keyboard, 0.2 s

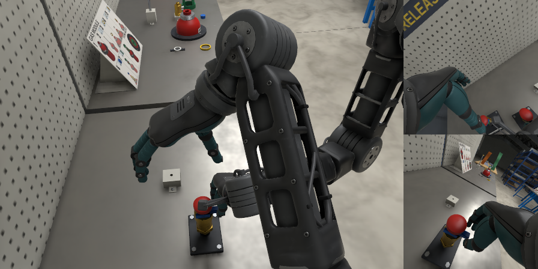R 11 672 446, -14 99 0, -9 -2 100, 29, tips 15 25 124, 24 69 125, 7 68 125, -10 40 66. L -51 370 331, 0 100 0, 100 0 8, 96, tips 15 12 123, 21 -106 124, 4 -106 125, -13 -107 122. Base. Camera 1669, -3 69 72, 100 5 0

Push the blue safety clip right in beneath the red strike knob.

R> d6 r20 w11 q5
